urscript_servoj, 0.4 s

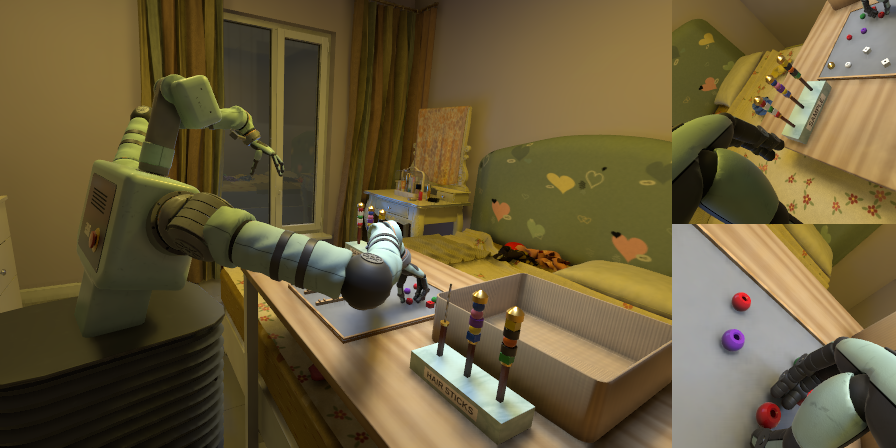R joints 58 71 -41 101 71 -90 94, 611 -350 804, 0 0 -100, 92 -40 0, 27, tips 13 19 104, 18 59 105, 4 59 105. L joints -15 135 46 95 154 -63 6, 530 241 1077, 0 0 -100, -77 64 0, 81, tips 13 10 103, 18 -89 104, 3 -90 105. Torso joints 137. Base. Camera -140 -858 1209, 66 71 -23, 74 -67 5
servoj([1.0104, 1.2307, -0.7183, 1.7638, 1.2441, -1.5696, 1.6361]) # right
rq_move(168) # right
set_thumb([0.013, 0.019, 0.104]) # right
set_index([0.018, 0.059, 0.105]) # right
set_middle([0.004, 0.059, 0.105]) # right
servoj([-0.2589, 2.3602, 0.7955, 1.6664, 2.6809, -1.1034, 0.1069]) # left
rq_move(0) # left
set_thumb([0.013, 0.010, 0.103]) # left
set_index([0.018, -0.089, 0.104]) # left
set_middle([0.003, -0.090, 0.105]) # left
set_torso([0.137])
set_base([0.000, 0.000, 0.0000])

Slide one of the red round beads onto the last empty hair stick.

servoj([1.0051, 1.2258, -0.7208, 1.7622, 1.2331, -1.5632, 1.6370]) # right
rq_move(201) # right
set_thumb([0.013, 0.024, 0.104]) # right
set_index([0.018, 0.054, 0.105]) # right
set_middle([0.004, 0.053, 0.105]) # right
set_base([0.000, 0.000, 0.0003])
